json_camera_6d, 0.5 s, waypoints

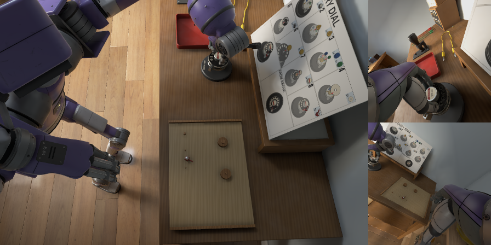R -199 85 536, -2 40 92, 100 5 0, 96, tips 15 -12 123, 21 106 124, 4 106 125, -13 107 122. L 129 -248 971, -2 40 92, 21 90 -39, 42, tips 15 -18 125, 23 -74 125, 6 -74 125, -10 -42 59. Base. Camera 1732, 2 -40 -92
{"right": {"position": [-0.199, 0.085, 0.536], "rotation": [0.048, -0.917, 0.397, 0.999, 0.053, 0.002], "gripper": 0.096, "thumb": [0.015, -0.012, 0.123], "index": [0.021, 0.106, 0.124], "middle": [0.004, 0.106, 0.125], "ring": [-0.013, 0.107, 0.122]}, "left": {"position": [0.129, -0.248, 0.971], "rotation": [0.978, -0.183, 0.100, 0.208, 0.899, -0.386], "gripper": 0.042, "thumb": [0.015, -0.018, 0.125], "index": [0.023, -0.074, 0.125], "middle": [0.006, -0.074, 0.125], "ring": [-0.010, -0.042, 0.059]}, "base": [0.000, 0.000, 0.000]}

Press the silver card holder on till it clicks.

{"right": {"position": [-0.199, 0.085, 0.536], "rotation": [0.058, -0.915, 0.399, 0.998, 0.060, -0.008], "gripper": 0.096, "thumb": [0.015, -0.012, 0.123], "index": [0.021, 0.106, 0.124], "middle": [0.004, 0.106, 0.125], "ring": [-0.013, 0.107, 0.122]}, "left": {"position": [0.129, -0.255, 0.955], "rotation": [0.978, -0.183, 0.100, 0.208, 0.899, -0.386], "gripper": 0.043, "thumb": [0.015, -0.017, 0.125], "index": [0.023, -0.075, 0.125], "middle": [0.006, -0.075, 0.125], "ring": [-0.010, -0.040, 0.065]}, "base": [0.000, 0.000, -0.001]}
